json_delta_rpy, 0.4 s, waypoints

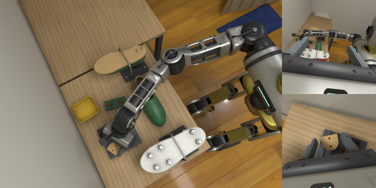R 684 -25 49, 46 36 -81, 62 -78 0, 68. L 376 244 445, 7 -97 -22, -100 -7 1, 110. Base. Camera 561 39 931, -7 -27 -96, -94 34 -2

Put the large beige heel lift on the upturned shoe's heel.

{"right": {"position": {"x": 0.0, "y": -0.2, "z": -16.3}, "rotation": {"roll": 0.1, "pitch": 0.0, "yaw": 0.0}}, "left": {"position": {"x": -0.1, "y": 0.0, "z": 0.1}}}
